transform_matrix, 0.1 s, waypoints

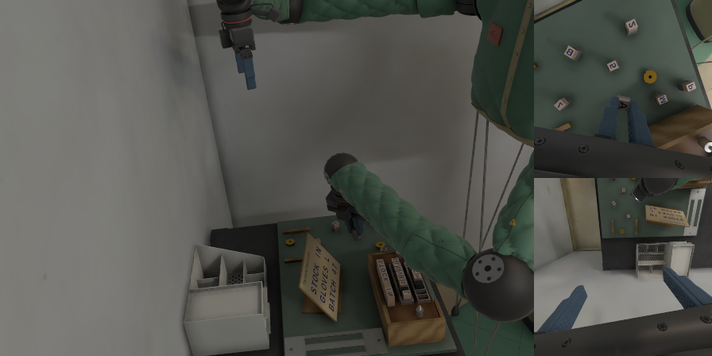R 746 -132 528, 0 0 -100, 0 100 0, 110. L 538 -19 94, -16 -14 -98, -65 76 0, 15. Camera 904 1076 961, -12 -85 -51, -97 21 -13
right matrix: -1.000 0.000 -0.002 0.746 0.000 1.000 -0.001 -0.132 0.002 -0.001 -1.000 0.528; gripper: 0.110
left matrix: -0.740 -0.653 -0.160 0.538 -0.637 0.757 -0.144 -0.019 0.216 -0.005 -0.976 0.094; gripper: 0.015

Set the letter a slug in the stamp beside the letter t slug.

right matrix: -1.000 -0.001 -0.002 0.746 -0.001 1.000 -0.001 -0.131 0.002 -0.001 -1.000 0.528
left matrix: -0.974 0.060 -0.218 0.518 0.059 0.998 0.010 0.026 0.218 -0.003 -0.976 0.124; gripper: 0.010
